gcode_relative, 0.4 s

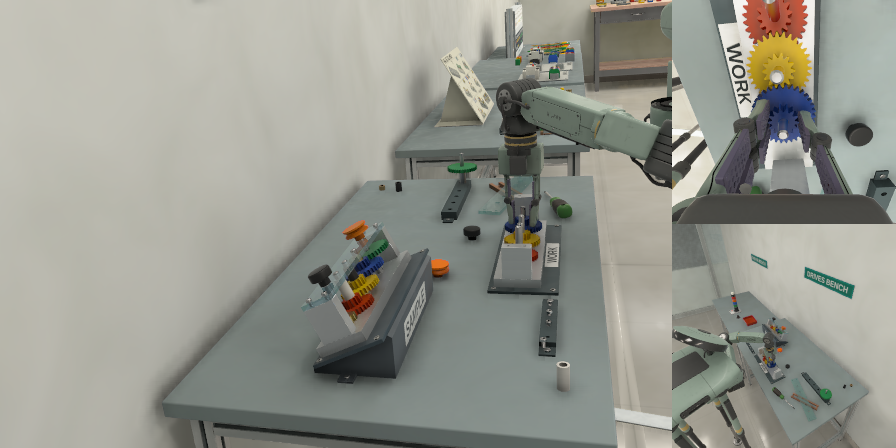R 559 18 79, 0 0 -100, 93 -36 0, 31. Base. Camera 855 1407 568, 6 -95 -32, -99 -3 -11

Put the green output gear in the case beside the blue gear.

G91 G1 X0.0 Y0.0 Z0.0 A0.0 B0.0 C0.0 S44.1
